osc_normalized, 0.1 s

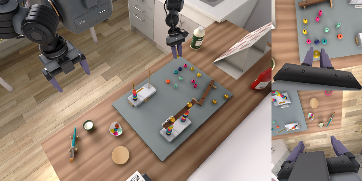R 530 -313 432, 0 0 -100, 0 -100 0, 94. L 501 281 95, 48 -14 -87, -28 -96 0, 25. Base. Camera 949 -357 894, -45 31 -84, 64 77 -6

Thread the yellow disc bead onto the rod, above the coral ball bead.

[0.000, 0.000, 0.000, 0.000, 0.000, 0.000, -1.00, 0.009, -0.125, 0.070, 0.000, -0.002, -0.024, 0.52, 0.000, 0.000, 0.000]
